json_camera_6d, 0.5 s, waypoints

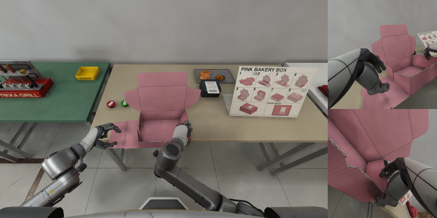R 117 137 726, 50 32 81, 9 -94 32, 64, tips 12 11 134, 27 87 135, 3 95 134, -11 44 70. L -226 133 665, 59 21 78, -14 98 -16, 39, tips 14 -23 134, 26 -79 136, 7 -79 135, -11 -43 71. Base. Head 0 52. Camera 731, 0 -62 -79
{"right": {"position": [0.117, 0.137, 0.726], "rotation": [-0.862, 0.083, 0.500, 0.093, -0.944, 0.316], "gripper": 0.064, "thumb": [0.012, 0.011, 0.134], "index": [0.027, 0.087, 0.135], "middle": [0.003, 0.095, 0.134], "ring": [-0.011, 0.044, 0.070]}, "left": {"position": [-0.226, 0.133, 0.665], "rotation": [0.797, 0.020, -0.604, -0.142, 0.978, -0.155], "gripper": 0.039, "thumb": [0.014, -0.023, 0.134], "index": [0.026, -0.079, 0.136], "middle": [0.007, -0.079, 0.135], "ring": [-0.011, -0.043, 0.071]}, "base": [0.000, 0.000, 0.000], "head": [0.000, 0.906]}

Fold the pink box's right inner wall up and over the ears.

{"right": {"position": [0.117, 0.141, 0.730], "rotation": [-0.864, 0.096, 0.494, 0.089, -0.937, 0.337], "gripper": 0.049, "thumb": [0.012, 0.013, 0.133], "index": [0.026, 0.085, 0.135], "middle": [0.007, 0.090, 0.135], "ring": [-0.011, 0.044, 0.071]}, "left": {"position": [-0.244, 0.174, 0.668], "rotation": [0.632, -0.267, -0.728, 0.137, 0.963, -0.234], "gripper": 0.042, "thumb": [0.014, -0.021, 0.134], "index": [0.026, -0.080, 0.136], "middle": [0.007, -0.079, 0.135], "ring": [-0.011, -0.044, 0.071]}, "base": [0.000, 0.000, 0.000], "head": [-0.001, 0.906]}
